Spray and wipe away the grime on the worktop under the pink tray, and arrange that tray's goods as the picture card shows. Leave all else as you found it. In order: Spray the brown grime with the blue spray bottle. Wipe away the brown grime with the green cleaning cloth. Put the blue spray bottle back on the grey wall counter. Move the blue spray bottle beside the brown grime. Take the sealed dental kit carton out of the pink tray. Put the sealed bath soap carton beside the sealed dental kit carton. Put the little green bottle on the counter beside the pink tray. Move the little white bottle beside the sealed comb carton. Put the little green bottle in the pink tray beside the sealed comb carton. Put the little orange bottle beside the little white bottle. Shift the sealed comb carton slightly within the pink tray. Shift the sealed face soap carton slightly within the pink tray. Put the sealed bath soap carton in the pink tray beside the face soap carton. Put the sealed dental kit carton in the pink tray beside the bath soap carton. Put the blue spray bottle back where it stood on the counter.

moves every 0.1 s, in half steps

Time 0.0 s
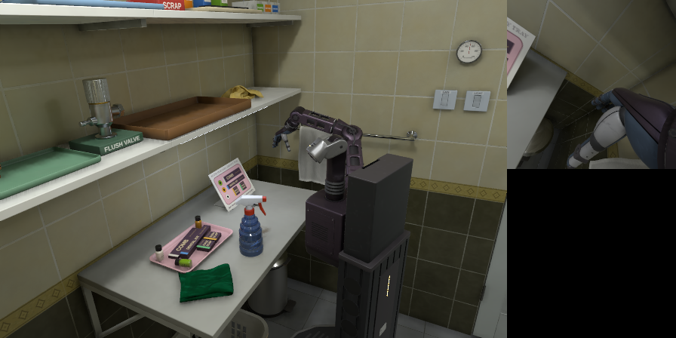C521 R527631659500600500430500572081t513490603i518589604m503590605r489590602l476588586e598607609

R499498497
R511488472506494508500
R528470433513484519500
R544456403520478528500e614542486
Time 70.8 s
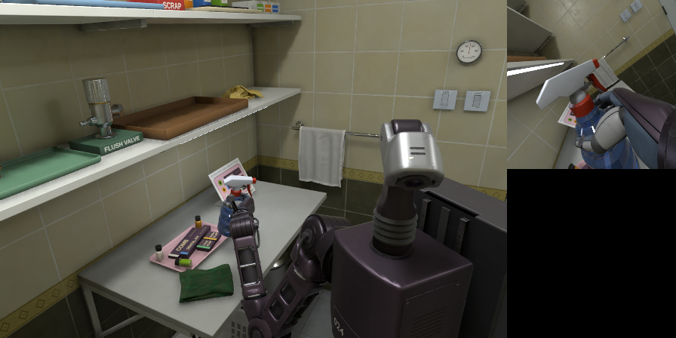C521 R477623502437514576577500564043t513512604i521566606m504569605r488575602l477573592e502671414

R577522527501540498500
R549544518501526498500
R523562507500514500500
R508568501i496470490r504489499l501499500
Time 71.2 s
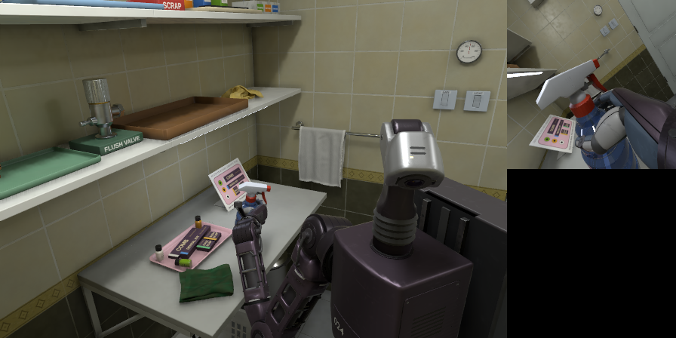C521 R489633507454514588589500546043t513512604i521566606m504569605r488575602l477573592e504672410

R501570498e534514465
R499566497e533512471
R501548498t504545481m500489497l499499500
R501526498
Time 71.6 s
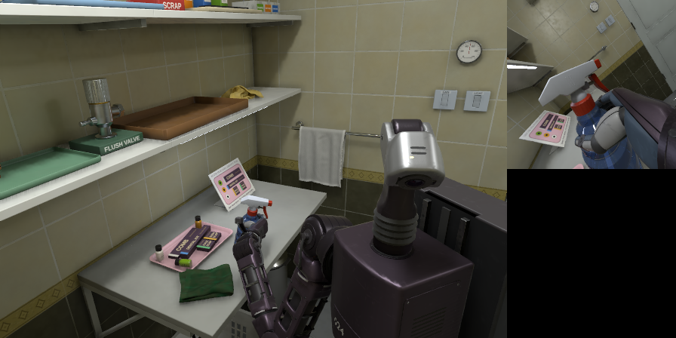C521 R489644507454513588589500546041t515512604i516566605m504567605r492574602l477572592e509674404

R499512497
Rt501544481r500490500l500498500
hold
R498510499
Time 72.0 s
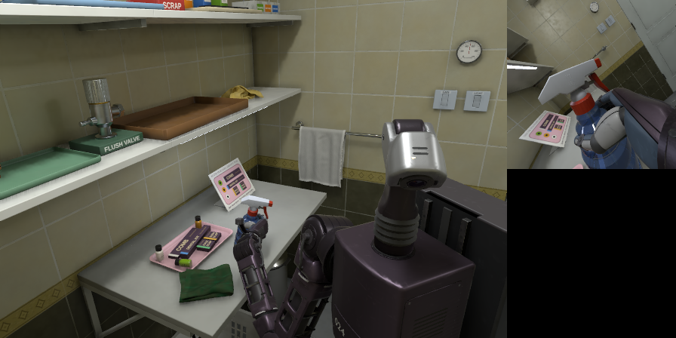C521 R489644507454513588589500546041t515513604i516566605m505567604r492574602l477571592e510674404

hold
Rt499524494i500484497m499494499r500495500
Rt499500500i500499500m500499500r501500500l500501500
Rt500498500i500502500m500502500r500502500l500502500
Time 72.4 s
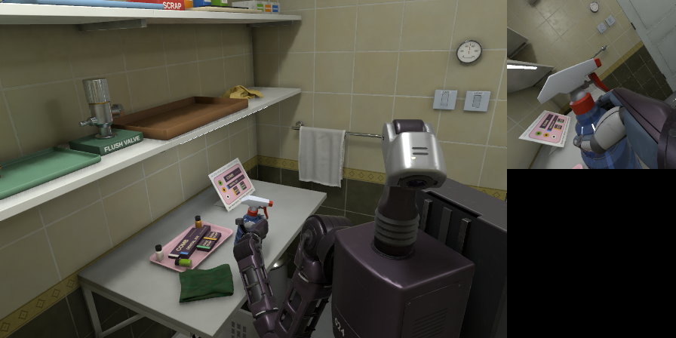C521 R489644507454513588589500546044t516510604i516567605m505567604r492575602l477571592e510674404

R497510497498500499500t499497500i500504500m500504500r500504500l500503500
R499506497t498490500i500510500m499511501r499511500l500506499
Rt496478498i500521499m498523500r499514500l499512496
Rt495475495i501518498m498522499r498511500l500513494
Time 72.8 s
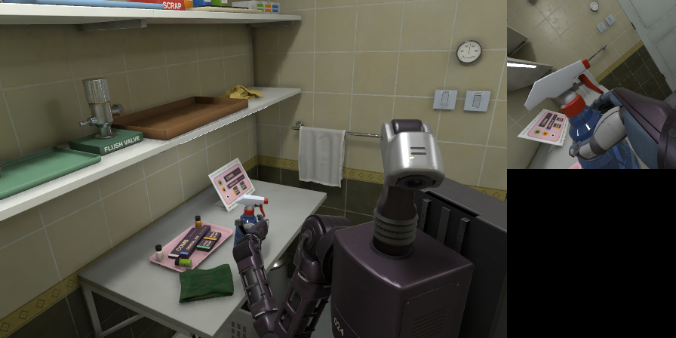C521 R489646507454514588589500546077t515495604i516583606m504585606r491587602l476581590e510674403

Rt496484496i501512498m499511499l500508496
Rt499497499m500501500l500505497
Rt500504502i501501500
hold
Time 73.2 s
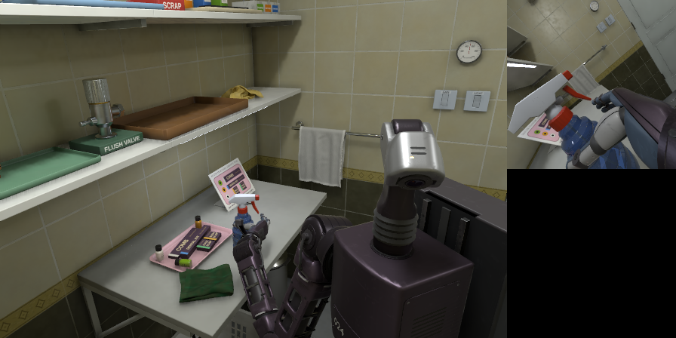C521 R489645507454514588589500546081t513486602i517590604m504591605r490590602l477585587e510674403

Rm500499500
Rt500502501
hold
hold
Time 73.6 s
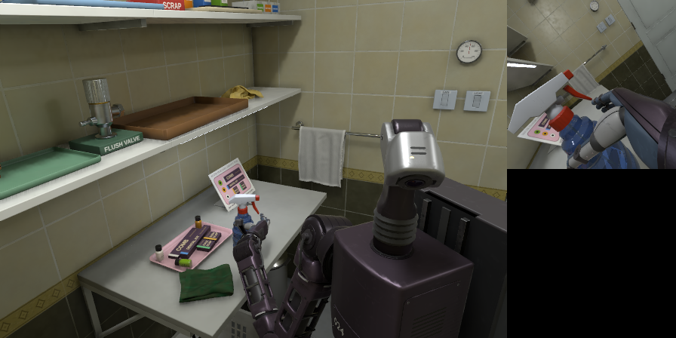C521 R489645507454514588589500546081t513489603i518589604m504590605r490590602l477585587e510674403

hold
R503498490e509504499
R512496476e529510495
R518494464e545512491
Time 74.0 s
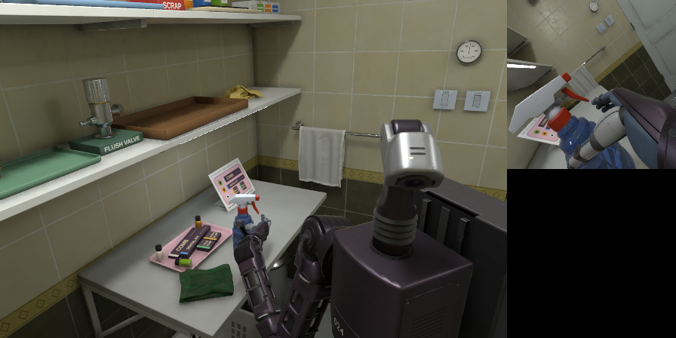C521 R490645505454514588589500546081t513489603i518589604m504590605r490590602l477585587e512675403

R522492457e550512487
R524492453e552510483
R525492449e554508482
R522492459e544504487
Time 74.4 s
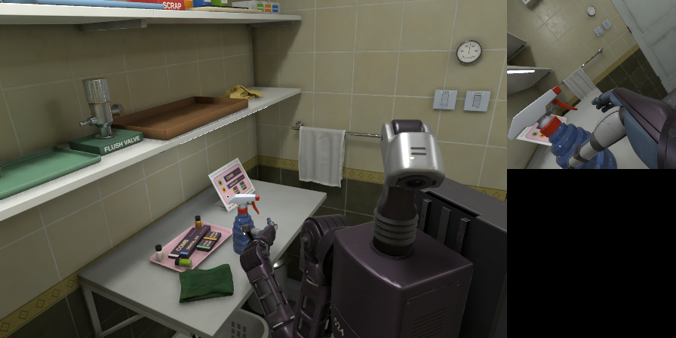C521 R495644495454514588589500546081t513489603i518589604m504590605r490590602l477585587e523677399

R511496478
hold
R498500499
hold
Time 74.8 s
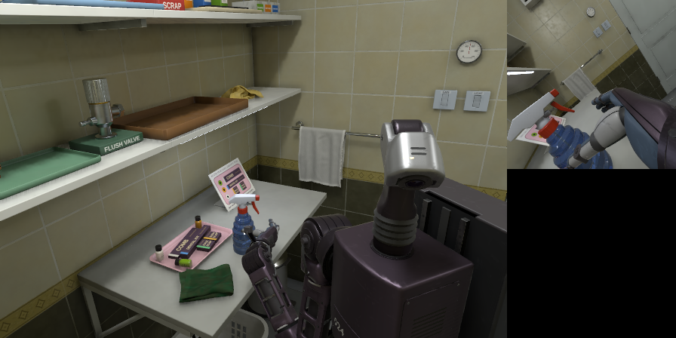C521 R496643493454514588589500546081t513489603i518589604m504590605r490590602l477585587e526677398

R496498499
R480498510500498500500e501502530
R464498520e505504556
R471500518e504504547
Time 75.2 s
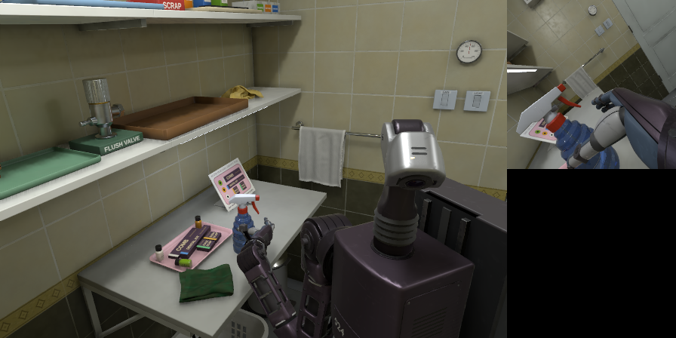C521 R492643495454514588588500547081t513489603i518589604m504590605r490590602l477585587e526678404

R487500506e502502520
hold
hold
hold
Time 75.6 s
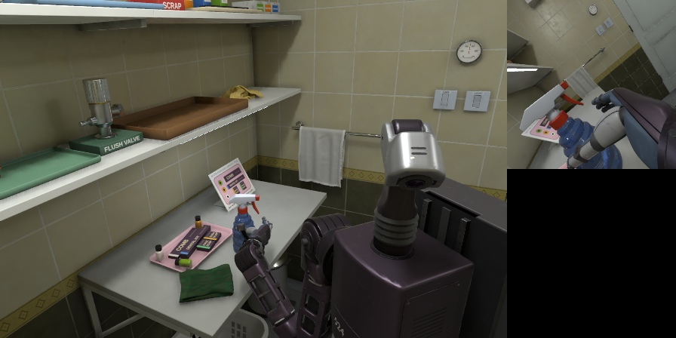C521 R491643496454514587588500547081t513489603i518589604m504590605r490590602l477585587e526678406

R490502518e500500527
R479506537e492498544
R474506546e485496548
R476506543
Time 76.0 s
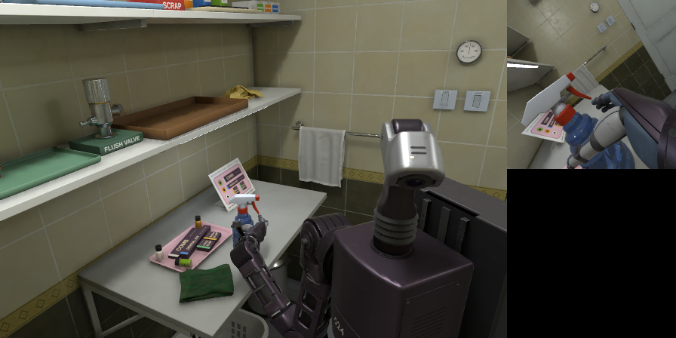C521 R487644504454514588588500547081t513489603i518589604m504590605r490590602l477585587e525677413

R477504539
R480504536
R489504522
hold
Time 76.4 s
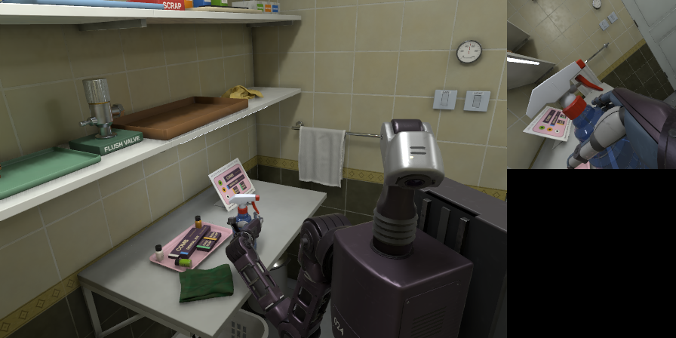C521 R483646510454514588588500547081t513489603i518589604m504590605r490590602l477585587e521676418

hold
hold
hold
Rt500512501i500488501m500488500r500488500l500489504
hold
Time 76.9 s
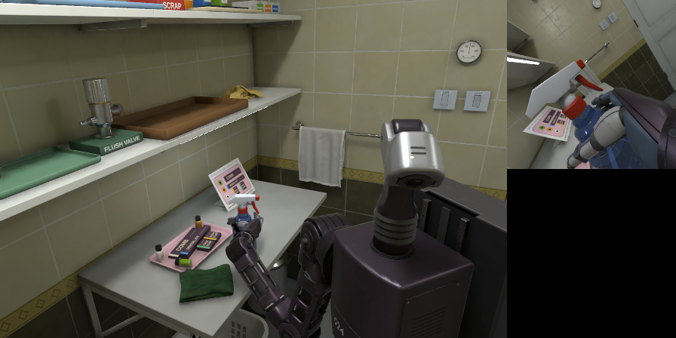C521 R484645510454514587588500547081t513491604i518586605m504587605r490588603l477583588e521676418

Rt500512501i500487500m500488500r500489500l500494503
Rt500497500i500489500m500488500r500489500l499505498
Rt500494499i500488500m500488500r500489500
Ri500488500m500488500r500489500
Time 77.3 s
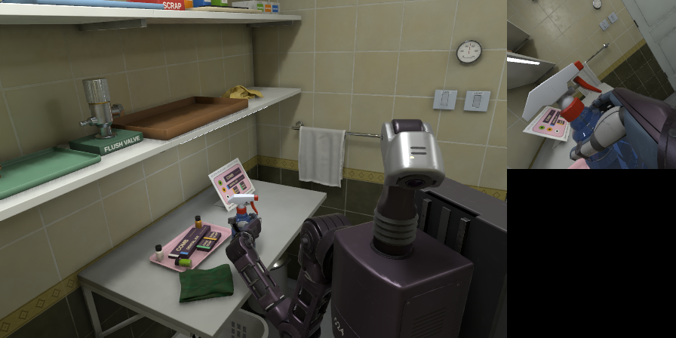C521 R484645510454514587588499547062t513498605i518572605m504573605r490574602l478578590e521676418

Ri500488500m500501500r500502500
Rt500512502i500498500m500499500r500499500l499499500
R499498497t501535500i499489497m500493498r500496499l500498501
Rt503552492i499482494m500486497r500494499l500497501
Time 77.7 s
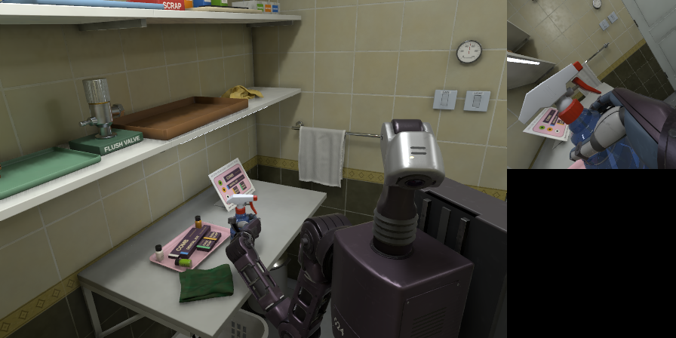C521 R483645510454514587588500547055t513497605i518561605m504568605r490570603l477579590e521676418

Rt503551488i499476492m500485496r500492499l500496501
Rt503546487i500473490m500484496l500498501
R503486503t502544487i500471490l500495501
R510458514t501543487
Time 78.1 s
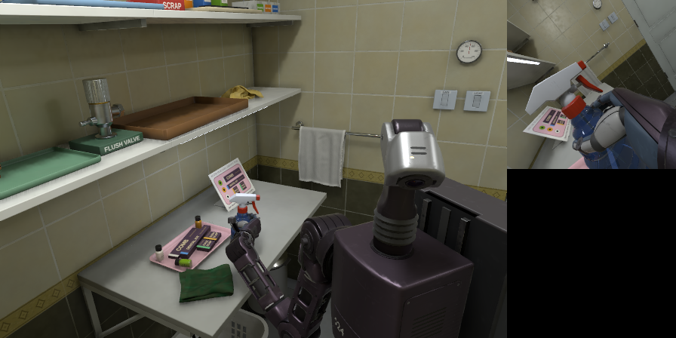C521 R484645510454514587588500547044t515508605i518563605m505566605r489571602l477575592e521676419

R526448538i498471489r501490499l500498501e498490552
R544464565e516488566
R555486583t501543487l499498500e533488567
R560494589t501543487i505470489m500488496r502490498l500499500e536486564
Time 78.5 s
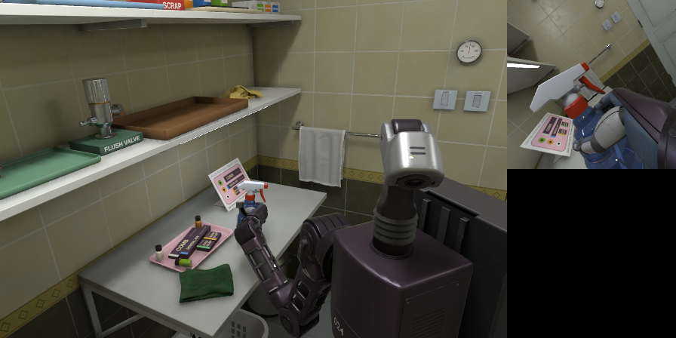C521 R491638523454514587588500547043t514507605i512563605m503563605r489569602l477572592e523674430

R561496591e539482563
R561496591t500544487m501489497l500499500e537478562
R561496591e535474560
R561498591e533470559
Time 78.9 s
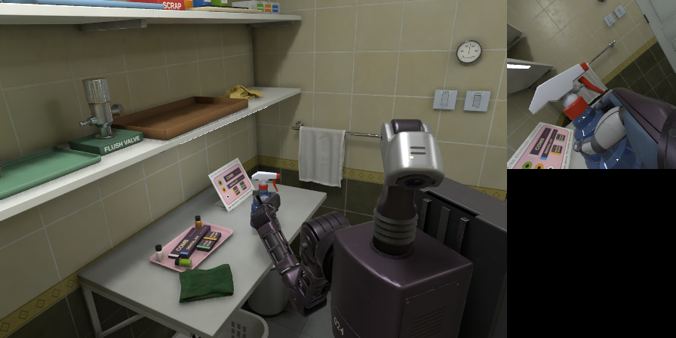C521 R503638542453514587588500547043t512507605i513563605m503563605r489570602l477571592e530670443

R551510575e528476545
R535532549
R518542523
R506530506500500500500
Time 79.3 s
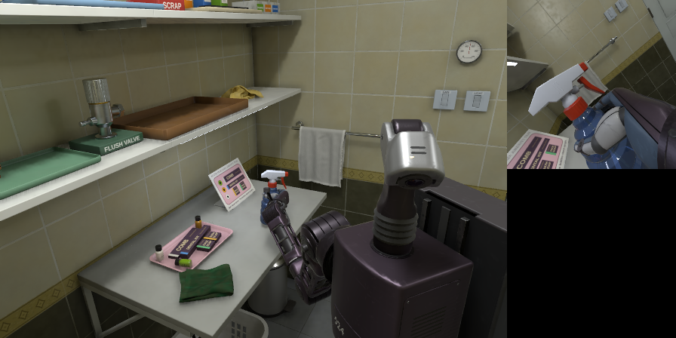C521 R511643554453514587588500547043t512507605i513563605m503563605r489570602l477571592e534667448

R501514498t501544487r501490499l500499500
hold
hold
hold
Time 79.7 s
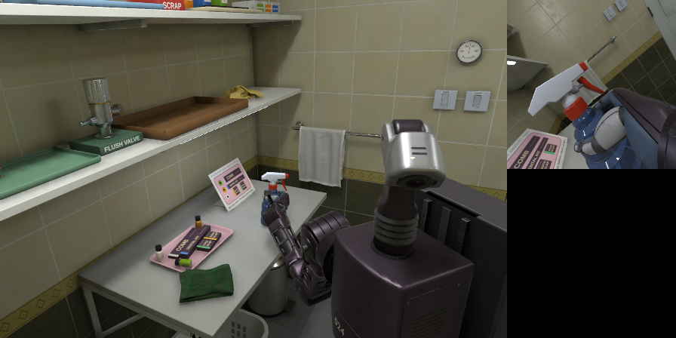C521 R511644554453513587588500547043t512507605i513563605m503563605r489570602l477570592e534667448

Rt499535493i504475492m500491498r500492499l499500500
Rt499512500i502492499m500497500r500497500
R501506498t500499500i499501500m500501500r500501500l500501500
Rt500497500i499503500m500503500r500503500l500502500
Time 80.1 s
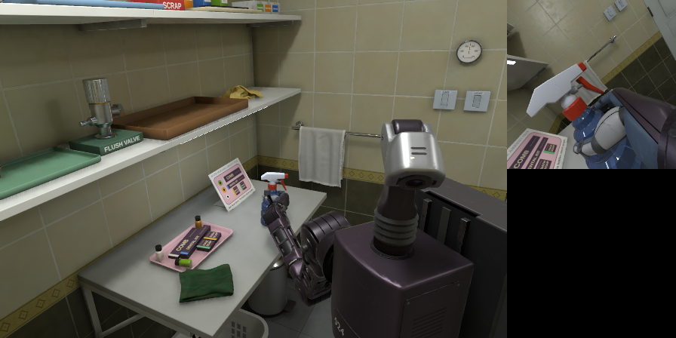C521 R511645554453513587588500547047t512504605i514563605m504563605r489570602l477571592e534667448

Rt500496500i498505500m500505500r500506500l500505499
Rt500486498i500520500m500520500r500516500l499513495
Rt500483497i501523499m500527499r500515500l499513495
Rt500485496m500519499l499511495
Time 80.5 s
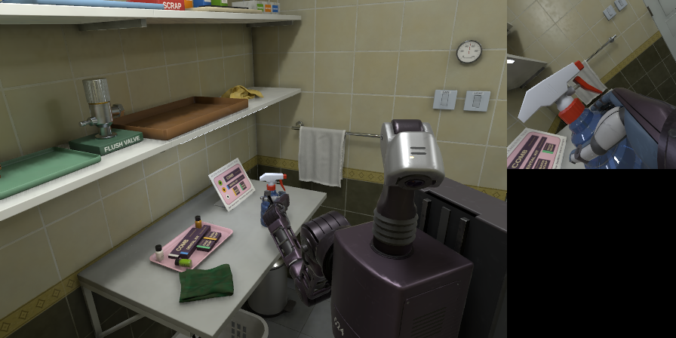C521 R511646554453514587588500547078t512491603i514581606m503582606r489584603l477582588e534667448

Rt501491496i502508498m500508499r500506499
R499498497i503502500l500502499
Rt501502501i503501500
Rt502505503
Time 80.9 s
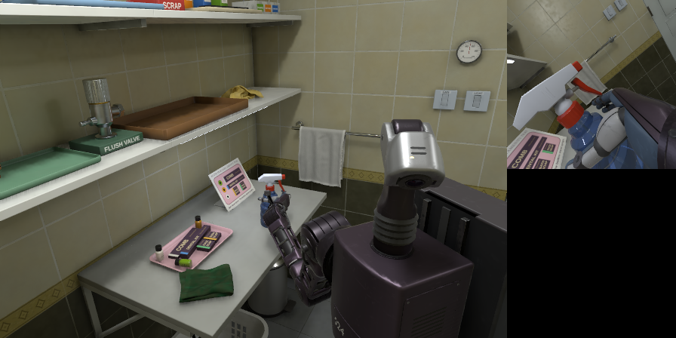C521 R511645554453514587588500547081t513483600i516589604m503590605r489590602l477586587e534667448

Rt501506503
Rt501505502
R501498496t499504501
R507496483t499503501
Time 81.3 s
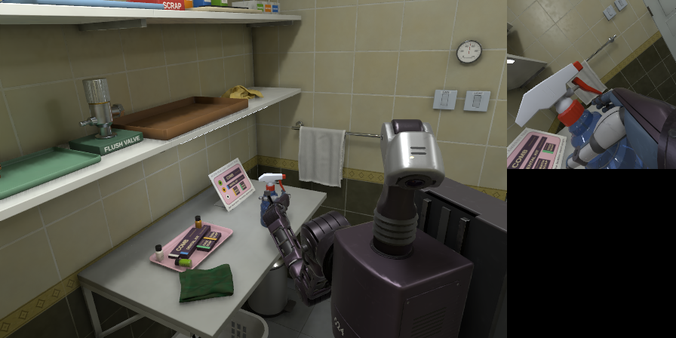C521 R511645554453514587588500547081t514489603i518589604m503590605r489590602l476588586e534667448

R514494469
R520492458t499502501
R521490454t499500500e528514471
R524490451t500499500e531512470
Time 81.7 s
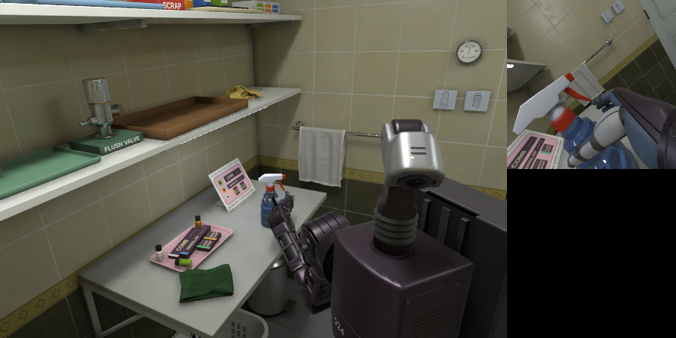C521 R515644547453514587588500547081t513491604i518589604m503590605r489590602l476588586e538670442

R524492453e527512469
R515494467
hold
hold
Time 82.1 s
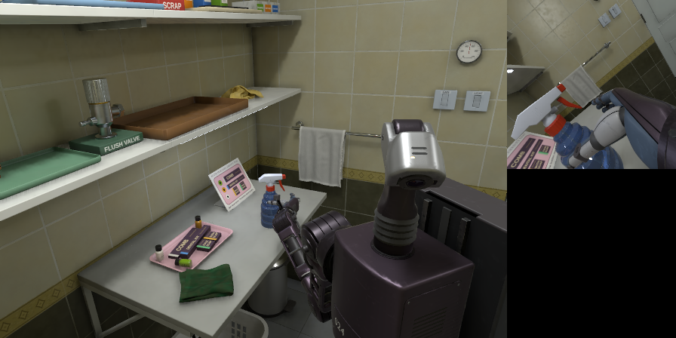C521 R518643540453514587588500547081t513490603i518589604m503590605r489590602l476588586e542672438

hold
hold
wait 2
R497498497
hold
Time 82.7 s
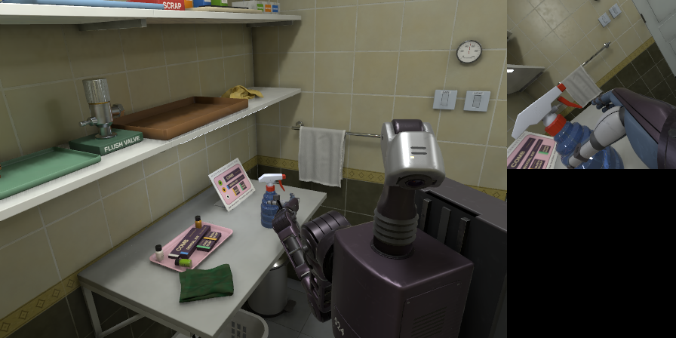C521 R518643541453514587588500547081t513490603i518589604m503590605r489590602l476588586e542672438

hold
hold
R513494473
R524492451
R520492458
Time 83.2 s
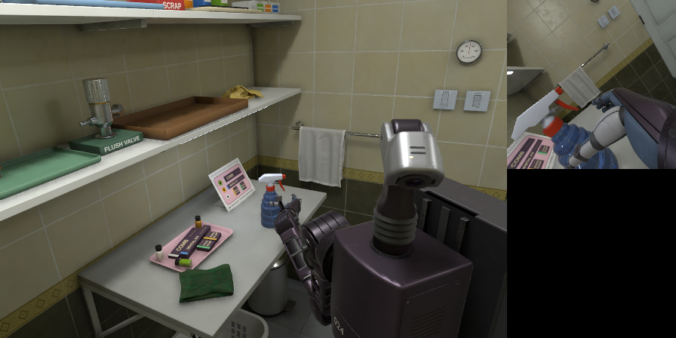C521 R519643538453514587588500547081t513490603i518589604m503590605r489590602l476588586e544673434

R508496482
hold
R498500499
hold
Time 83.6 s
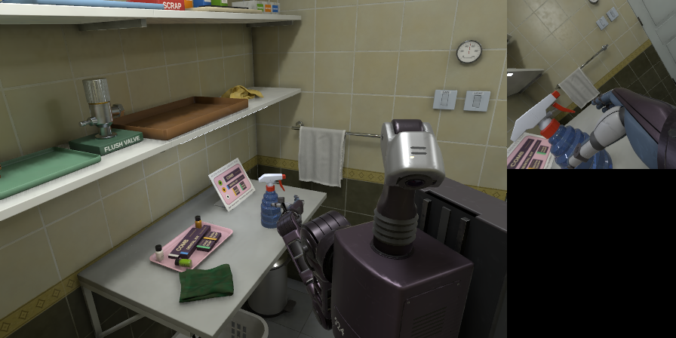C521 R521642534453514587588500547081t513490603i518589604m503590605r489590602l476588586e544673433

hold
Ri501500500r500493501l500499501
Rm501500501r500472498l501483506
Ri502500500m502500501r502449479l504457499
Rr503453458l506447476
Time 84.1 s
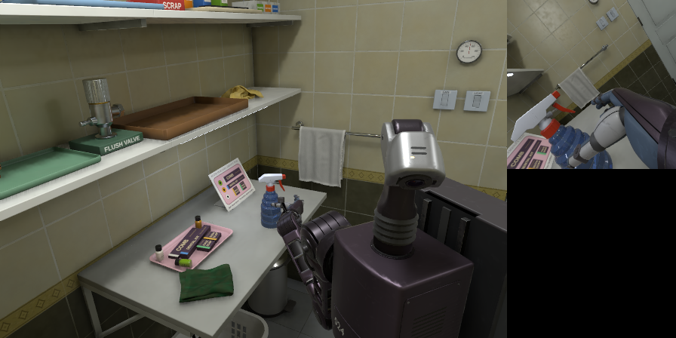C521 R521642534453514587588500547081t513490603i519589604m504590605r487560599l477569592e544673433

Rr505473460l505464461
Rr502494474l504487466
Rl501501485
Rr499500496l500501495
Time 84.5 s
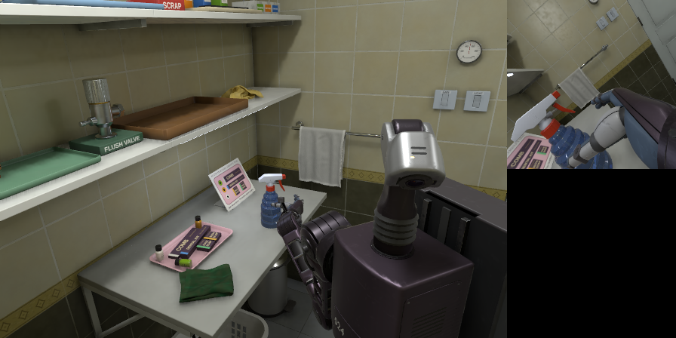C521 R521642534453514587588500547081t513490603i520589604m505590606r492534557l482532553e544673433

Rl500500497
R481496481501492511500t500511501i500485501m500488500r500500499l500500498e503502490
R446492453503476530500e499510470
R415484445505466548500t500514500i500487500m500489499e482514465
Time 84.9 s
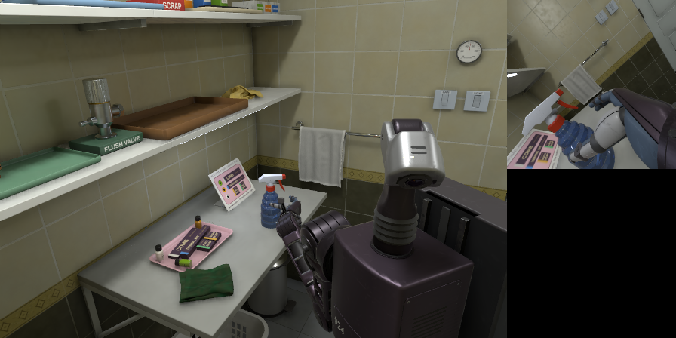C521 R517641530446509584584507553069t513498605i520577606m505581606r492534556l482533550e545674430

R398474463509464556500t500511500i500490500m500489500e458510480
R397464486513468557500t500513500i500494500m500488500e442504498
R404452496515474557500t500507500i500495500m500489500e429500504
R418442501517480558500t500505500i500496500m500495500e420496506
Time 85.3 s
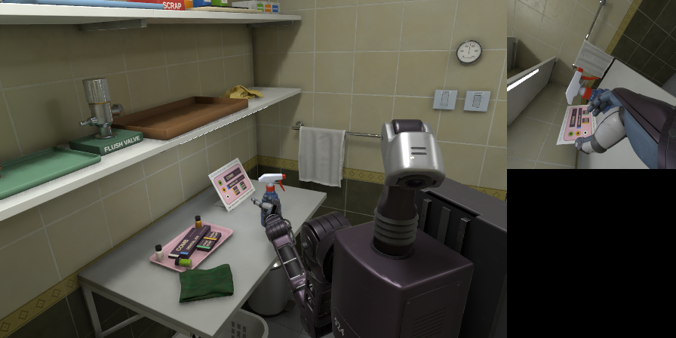C521 R498635525432482571565530570046t513510605i520568605m505569606r492534556l482533550e533676428

R432434501518484561500t500504500i500497500e412490505
R449432502518490561500t501519497i499490499m500492498r500500498l500500498e405486501
R465430503520496563500t500506499i500496499m500495499r500500499l500500499e396478498
R483434501518500562500t500497500i500501500m500499500r499500500l500500501
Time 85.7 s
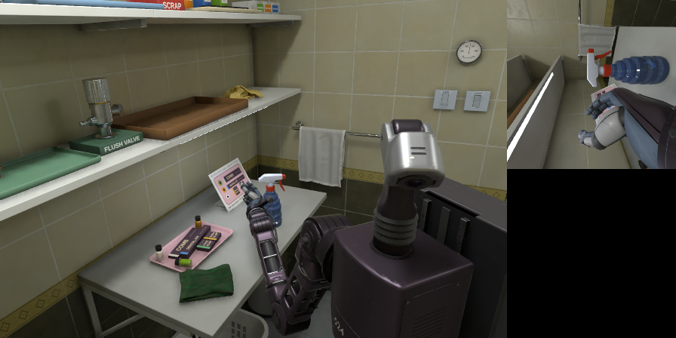C521 R485619526445441559539545581025t513523603i519560605m505561604r492534555l482533549e514673428

R501438496515504564500m500504501r500500501l500500501
R520444492513510565500m500503501
R530454491511514563500
R537464491509516564500
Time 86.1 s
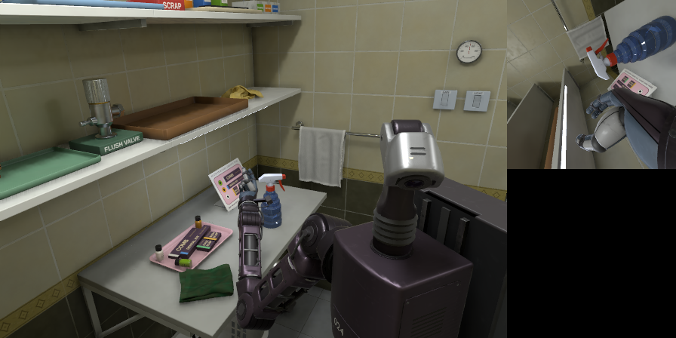C521 R489607525480419555522551583038t513514604i520565605m505565605r492534555l482533550e491663423

R544476493505518563500
R546490494501520561500
R548500495497522562500
R547512492492524563500
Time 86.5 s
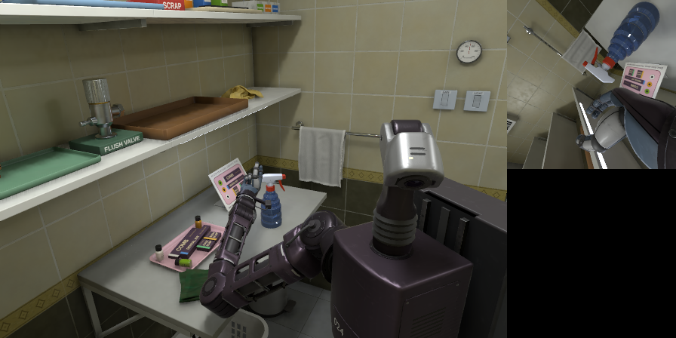C521 R498604524519417553511555582038t513514604i520565605m505565605r492534555l482533550e471644419

R545522491490524562500
R541534490489524561500
R535542488485524560500
R526550485481522559500
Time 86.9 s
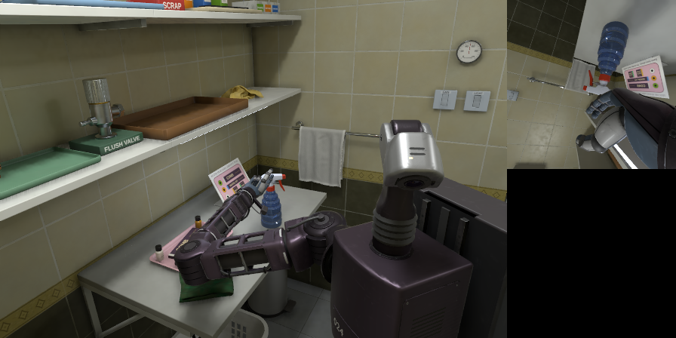C521 R509611522564443551497565576038t513514604i520565605m505565605r492534555l482533550e460618419

R516554484479520558500
R506558483477520558500
R498562480475518559500
R486562479475516559500
